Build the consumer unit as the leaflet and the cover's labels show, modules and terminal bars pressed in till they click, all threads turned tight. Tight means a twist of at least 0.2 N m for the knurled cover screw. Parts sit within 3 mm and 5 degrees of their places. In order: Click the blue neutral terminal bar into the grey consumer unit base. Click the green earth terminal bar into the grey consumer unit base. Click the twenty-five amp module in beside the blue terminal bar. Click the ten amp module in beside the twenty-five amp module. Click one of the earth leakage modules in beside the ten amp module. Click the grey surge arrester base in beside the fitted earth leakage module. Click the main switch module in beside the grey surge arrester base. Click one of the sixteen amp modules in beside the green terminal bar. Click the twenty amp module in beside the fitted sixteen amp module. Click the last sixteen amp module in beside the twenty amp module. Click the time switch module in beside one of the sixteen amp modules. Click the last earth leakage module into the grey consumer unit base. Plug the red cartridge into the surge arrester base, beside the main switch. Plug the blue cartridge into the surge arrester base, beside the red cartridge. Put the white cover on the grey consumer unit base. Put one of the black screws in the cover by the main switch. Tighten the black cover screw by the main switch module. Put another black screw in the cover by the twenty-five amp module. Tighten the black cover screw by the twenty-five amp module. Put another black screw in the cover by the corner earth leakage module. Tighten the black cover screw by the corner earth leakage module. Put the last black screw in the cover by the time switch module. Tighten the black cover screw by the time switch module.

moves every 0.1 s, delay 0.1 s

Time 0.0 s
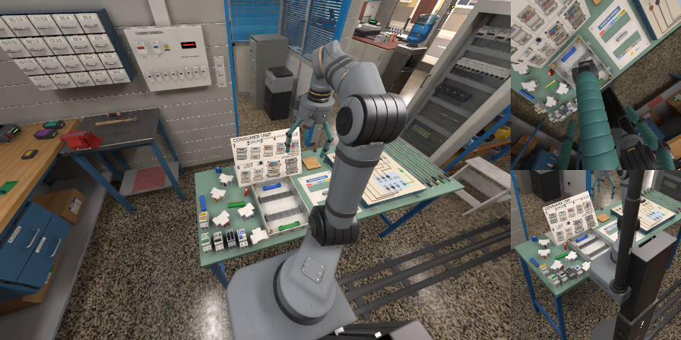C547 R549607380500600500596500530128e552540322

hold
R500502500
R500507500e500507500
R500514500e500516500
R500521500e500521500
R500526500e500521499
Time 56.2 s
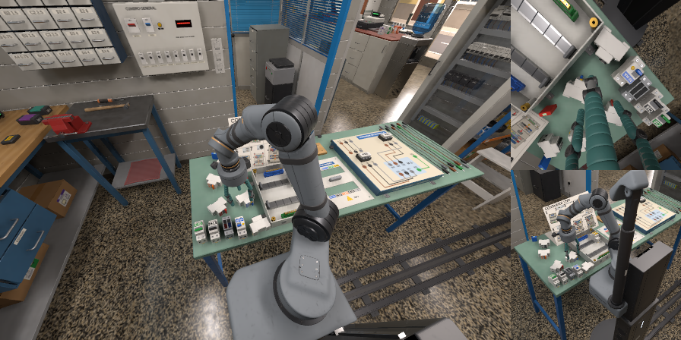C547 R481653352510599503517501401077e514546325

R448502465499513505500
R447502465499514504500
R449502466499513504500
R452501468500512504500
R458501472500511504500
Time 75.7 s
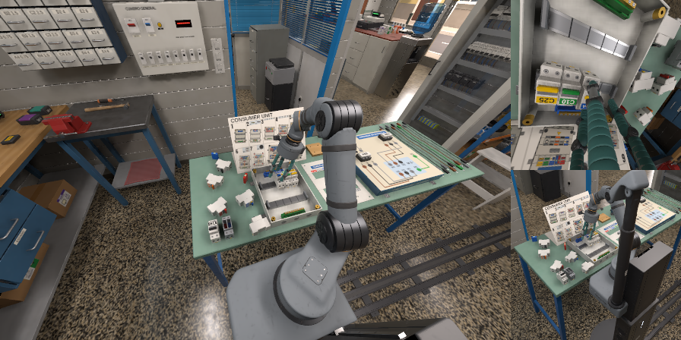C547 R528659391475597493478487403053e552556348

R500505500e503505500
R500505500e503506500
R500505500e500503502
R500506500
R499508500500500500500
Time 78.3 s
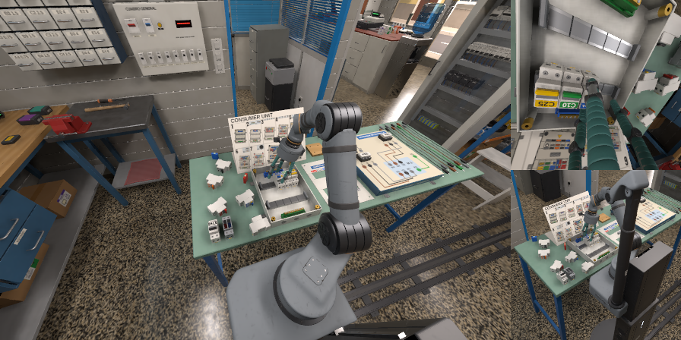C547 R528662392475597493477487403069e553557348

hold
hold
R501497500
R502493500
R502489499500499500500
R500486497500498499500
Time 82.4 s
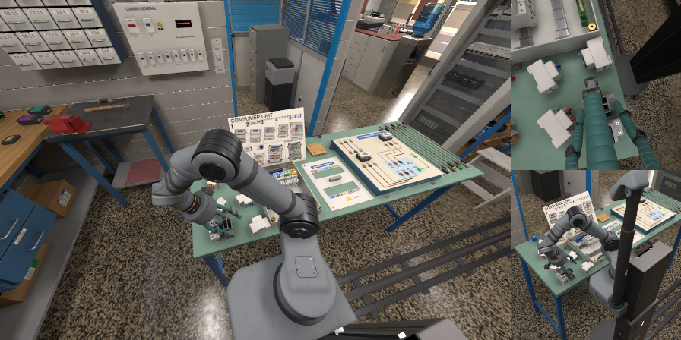C547 R475663333548587513565474428077e481558317

R500500500
hold
hold
hold
hold
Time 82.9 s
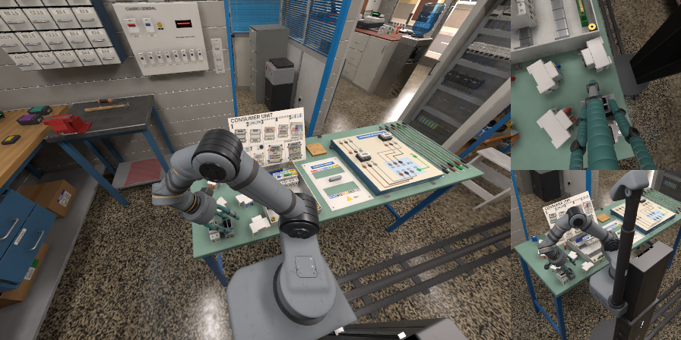C547 R475663333548586513565474428054e481558317

hold
hold
hold
hold
R500498500
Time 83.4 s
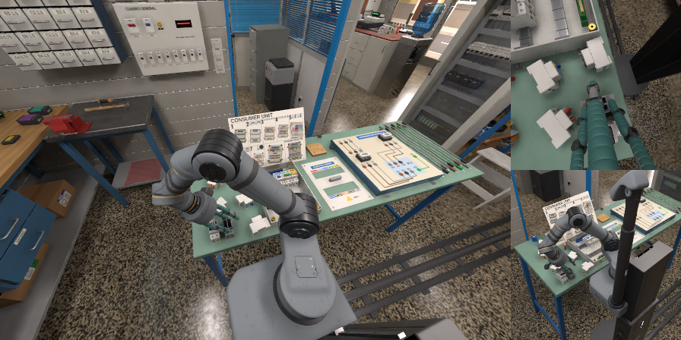C547 R475663333549586513565474428052e481558317

R500494500
R500488500
R500483500
R500482500
R500486500
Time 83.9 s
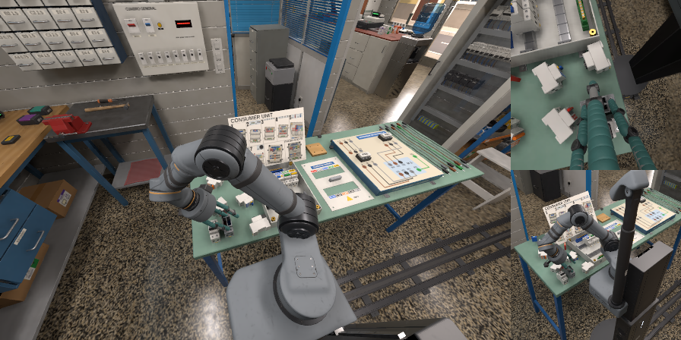C547 R475657333548587513565475428052e484555317

R500491500
hold
hold
hold
R502496503
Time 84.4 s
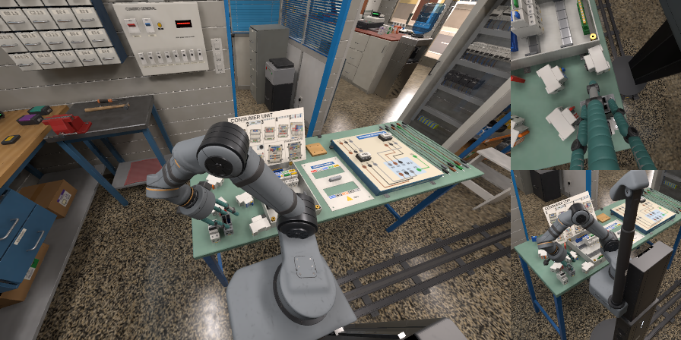C547 R475654333549586513565474428052e485554317

R506491507
R512487514
R517485520500501500500
R524484529
R530485536
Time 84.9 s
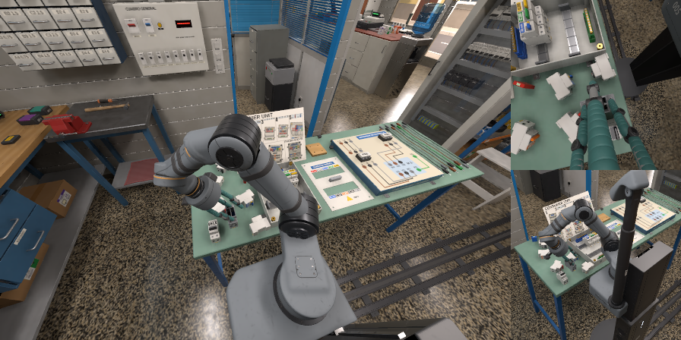C547 R482648342548587512564475428052e494550320

R534489541
R537493545501500499500
R539496547
R539499547
R538503547501500500500
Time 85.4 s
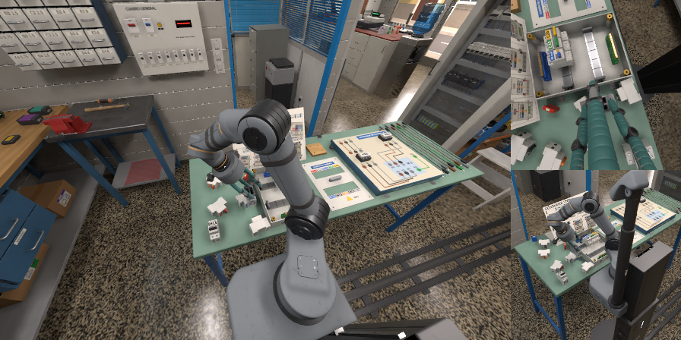C547 R500644362549587512564474428052e505548327

R537508546
R534514542501500500500
R530518537
R524519530501500500500
R518519523
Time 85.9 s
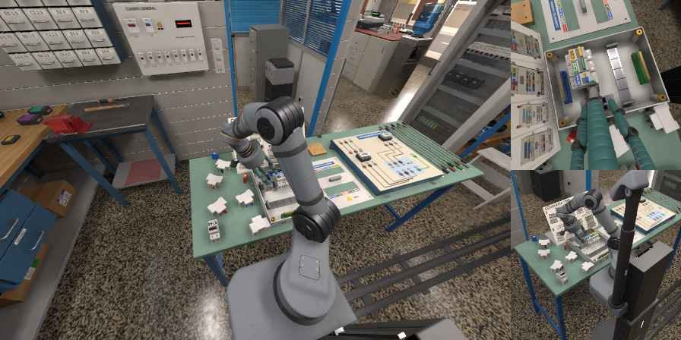C547 R520652385549587512563474427052e515553341

R512516516
R507511510
R503505504
hold
hold
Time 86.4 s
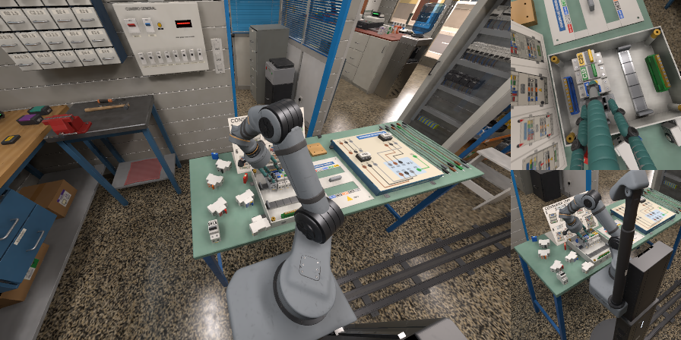C547 R524657390549587512564475427052e515555345

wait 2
R501500501
R502501501
R503501502
R503502502499499500500
R502503501
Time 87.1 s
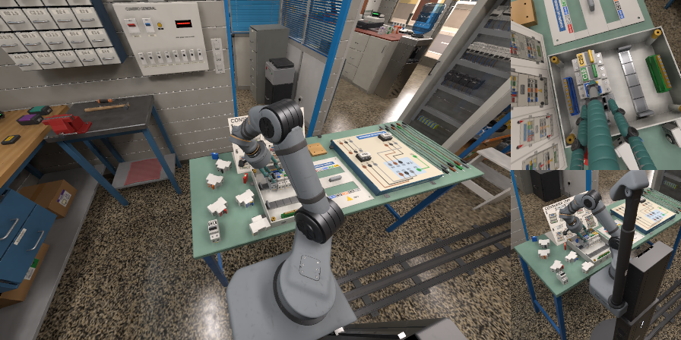C547 R525658391549587512564475427052e516556346

R501504500
R500504500
R500505500
R500505500
R500505501
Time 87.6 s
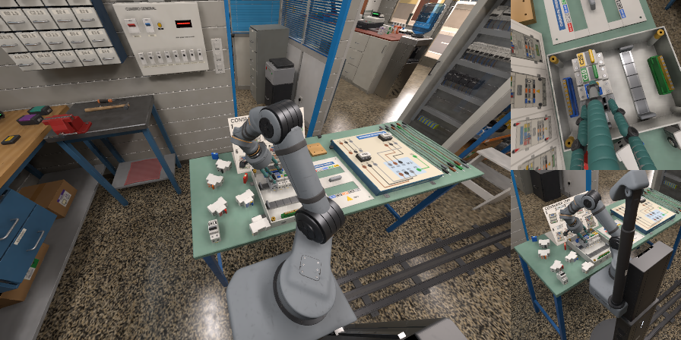C547 R525660391549587512564474428052e516557347

R500506501
R501508501
R501509501
R501510501
R502511501e501509503
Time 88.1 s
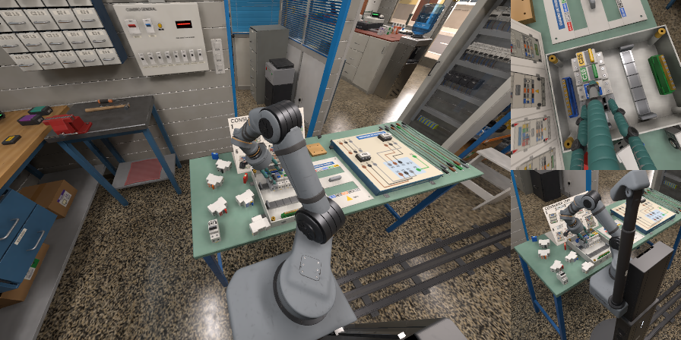C547 R525661392548587512564474428052e516557348

R502512502
R503513502
R503513502
R500501502
hold
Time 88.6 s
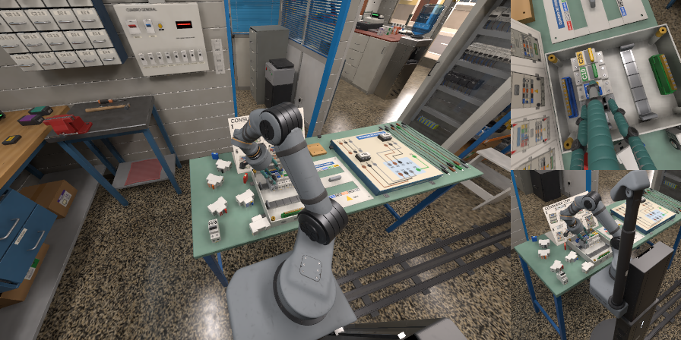C547 R526661392548587512564474428052e516558348

hold
hold
hold
hold
R500500501
R500499501
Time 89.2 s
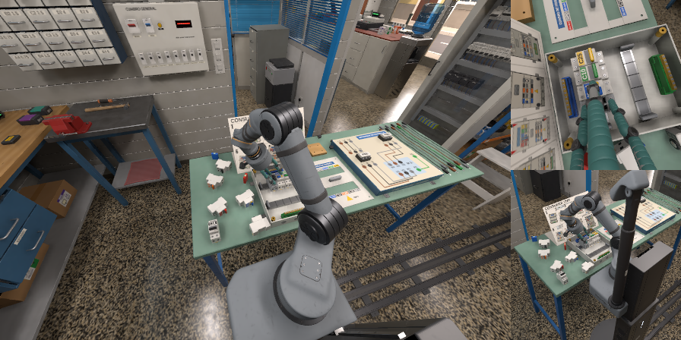C547 R526661391548587512564474428052e516558347

hold
hold
R500500500
hold
hold
hold
R500500500500500500516
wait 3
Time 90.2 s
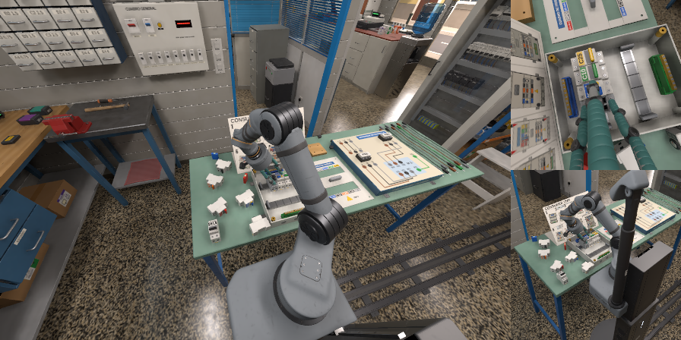C547 R525661391548587512564474428061e516558347

hold
hold
R500499500
R498496500
R495492499500501500500
R491488496
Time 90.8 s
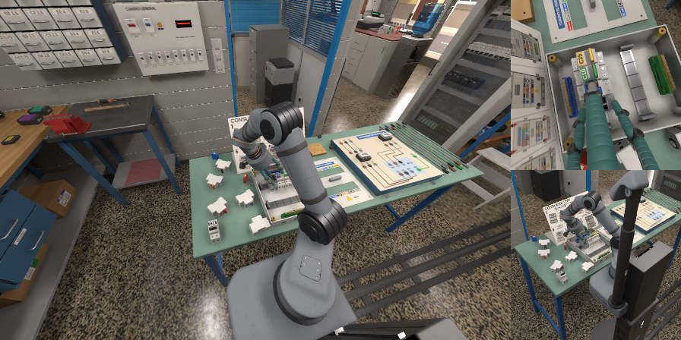C547 R525660391548587512564474428069e516557346

R486487493501503502500
R478488488502507504500
R471491481503512507497
R463496475504516509500
R458502470505520512500
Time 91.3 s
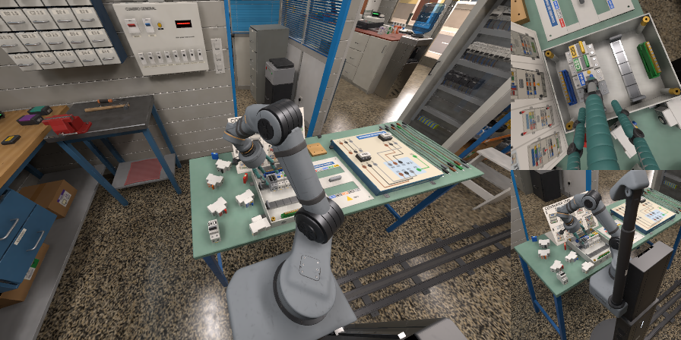C547 R514654384543590509555482419067e513554341

R454508465505524514500
R451511462504526515500
R449512461503527516500
R450512462503528516500
R452511464502527515500
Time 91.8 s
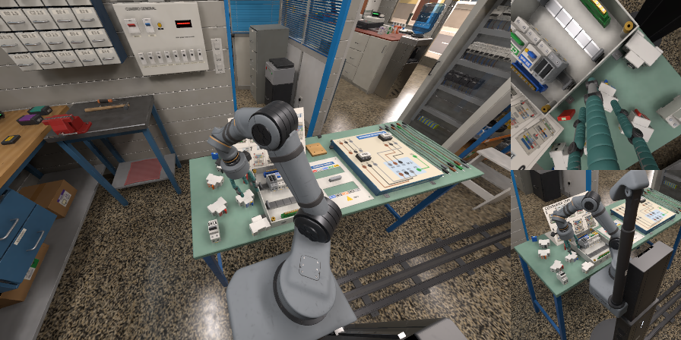C547 R491658367524597504520498402066e510552335

R456510466500525513500
R463508471499521512500
R471507478499517509500
R481505485499512507500
R488503492500507504500
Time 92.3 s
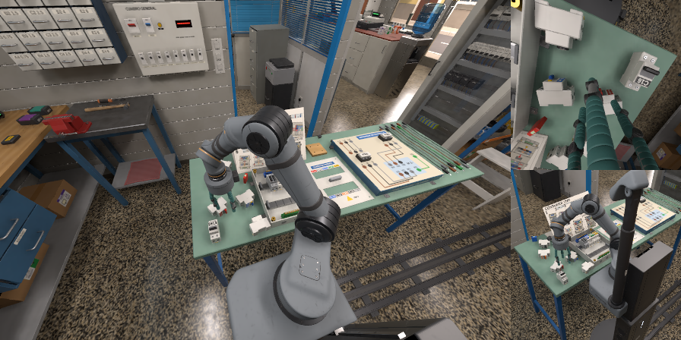C547 R468663351503600500476501403066e506552329

R495501497500503502500e502503498
hold
hold
R500500500
R500502500
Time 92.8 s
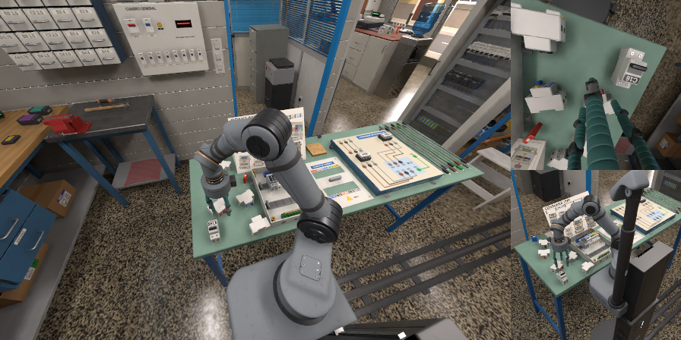C547 R466663349500600500472500404066e507553328

R500505500
R500510500500499501500
R500516499
R500519499
R500519500500499500500
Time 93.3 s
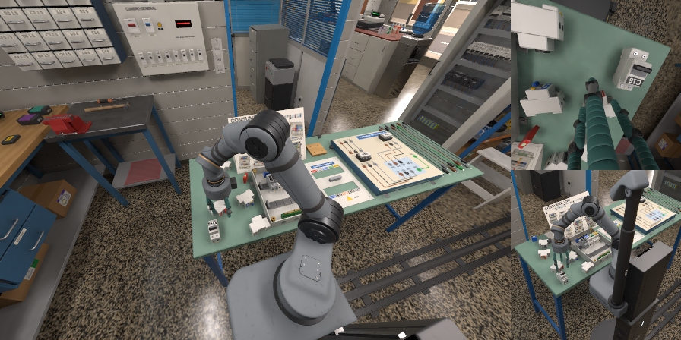C547 R466669349500600500473500404066e504556329

R500515500
R500511500
R500506500
hold
hold
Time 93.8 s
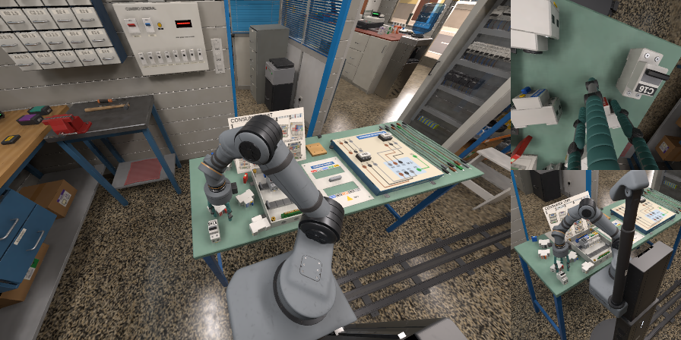C547 R466675349500600500473500404066e502558330

R500500500500500500474
hold
hold
hold
hold
hold
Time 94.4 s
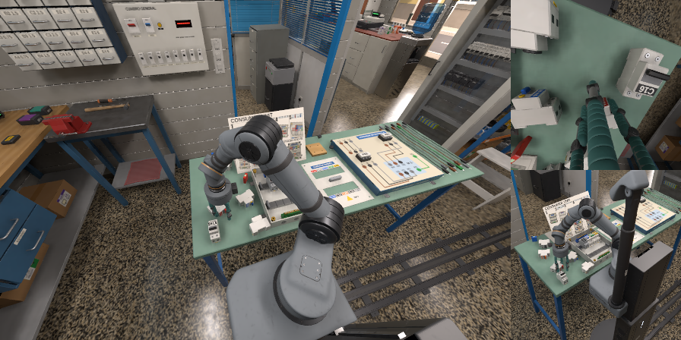C547 R466675349500600500473500404053e502558330

hold
hold
hold
R500497500
R500493500
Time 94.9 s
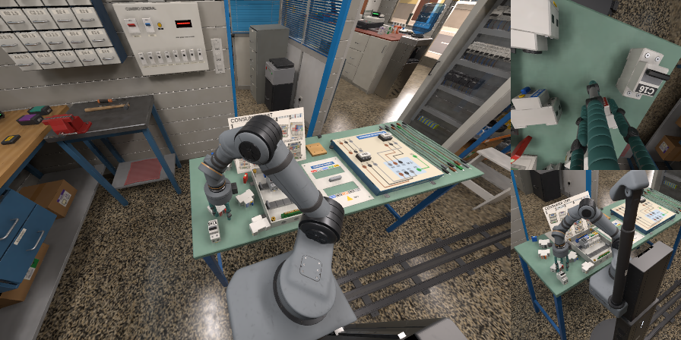C547 R466675349500600500473500404053e502558330

R500486500
R500481500
R500481500
R500486500
R500493500
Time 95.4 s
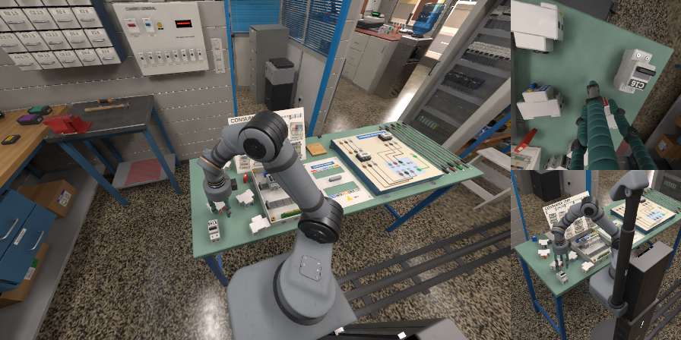C547 R466667349500600500473499404053e506554329

R499497500
hold
hold
R505495501500499500500
R510490502501497499500
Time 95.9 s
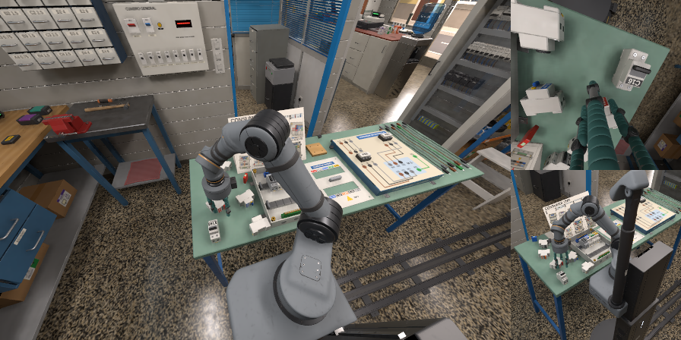C547 R466666349500600499473499404053e506554328

R518482504501495497500
R524476505501493495500
R534472508501491493500
R542470510501489492500
R549473511501487491500
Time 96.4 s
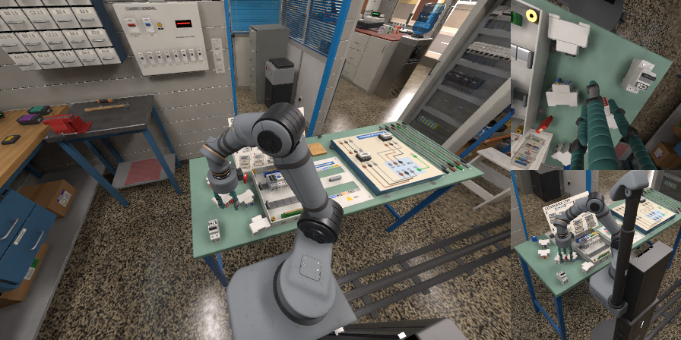C547 R477656351506600501484502401053e514548326

R555478512500486489500
R559486513500485488500
R562492514500485488500
R563496514499485488500
R565498515499485488500
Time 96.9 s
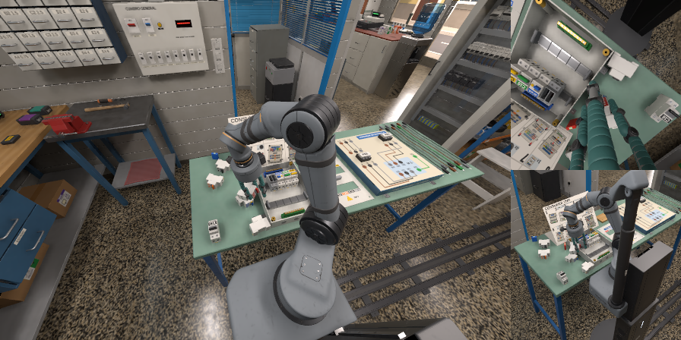C547 R506646357523597505511503401053e528543323

R564499515498486488500
R565499515498486487500
R565499515497485487500
R564499515497485487500
R564499514496486487500
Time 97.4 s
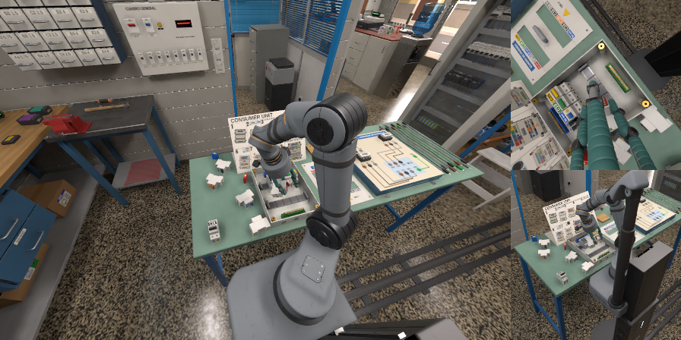C547 R540646365542590509537493407053e538542322

R564499514496487487500
R562500514496487488500
R558503513495488488500e517507507
R549508511496490490500
R540512509497491491500
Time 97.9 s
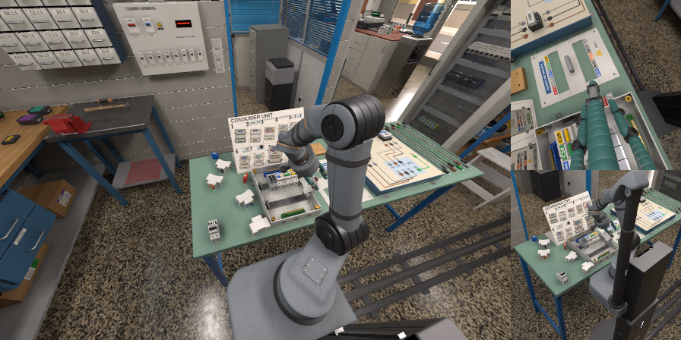C547 R573646372558581514554475420053e547544325

R527514507498493494500
R517515505499496496507
R508514502499498498500
R502512500
R500508500
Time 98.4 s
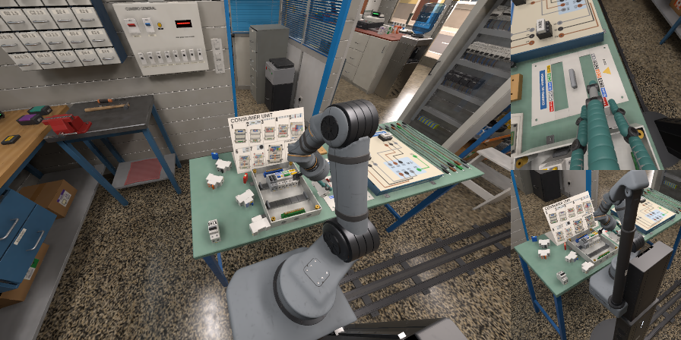C547 R586655375564575517559466427053e549550333

R500507499
R499510499
R498513499
R497511499
R495506499500500502500
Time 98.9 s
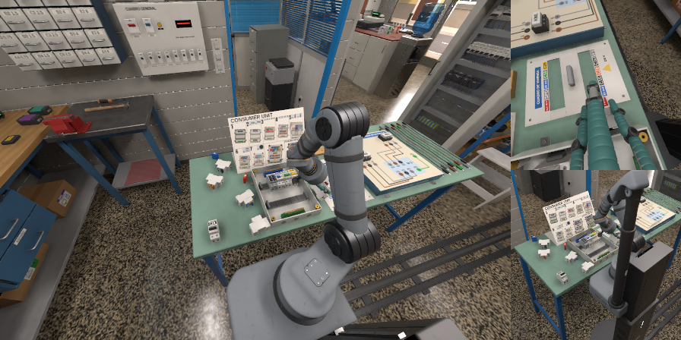C547 R586659375564575517559466427053e548552336

R494500498498500506500
R495496498497500510500
R497493498496500513500
R496493498495500516500
R495492498495500517500
